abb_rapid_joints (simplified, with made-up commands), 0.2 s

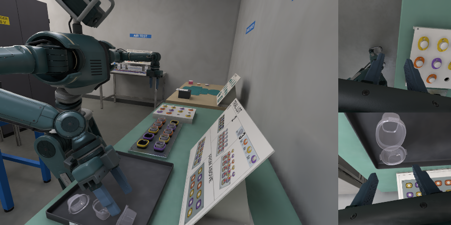R joints 90 108 -115 120 -130 39 36, 364 -511 75, 58 -15 -80, 12 99 -10, 66. L joints 96 95 -92 116 -89 94 -89, 330 449 173, 0 1 -100, 94 -35 -1, 38. Torso joints 439. Base. Camera 468 -856 414, -1 95 -31, 100 3 7
T_ROB_R: MoveAbsJ [90.0,108.3,-114.9,120.0,-130.4,39.0,36.0], v10, fine, tool0;
T_ROB_R: g_MoveTo 65.6;
T_ROB_L: MoveAbsJ [95.9,94.5,-92.3,116.4,-89.5,93.8,-88.8], v10, fine, tool0;
T_ROB_L: g_MoveTo 38.3;
Set_torso [438.6];
Set_base [0.0,0.0,0.0];

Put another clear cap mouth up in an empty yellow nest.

T_ROB_R: MoveAbsJ [90.1,106.9,-117.2,119.0,-133.3,37.7,39.3], v50, fine, tool0;
T_ROB_L: MoveAbsJ [95.9,94.4,-92.3,116.4,-89.5,93.8,-88.8], v10, fine, tool0;
Set_base [-0.2,0.2,0.0];
